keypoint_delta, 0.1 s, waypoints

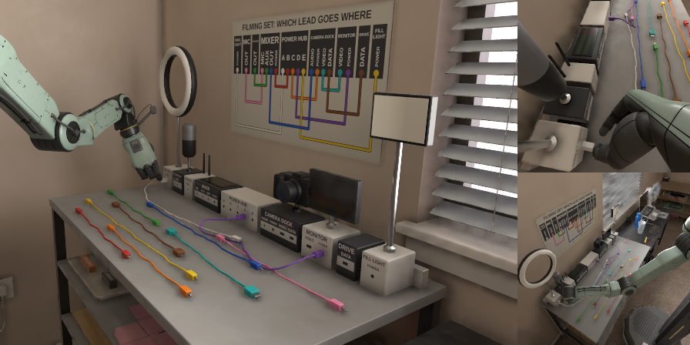R -342 352 1538, 20 75 63, 37 53 -76, 7, tips 19 38 149, 21 75 151, 8 52 82, -14 49 76. Base. Camera 1217, 1 22 98, 100 -3 0

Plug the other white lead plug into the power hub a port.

R540495464470514488472508496t499500500i500499500m500500503r500499503
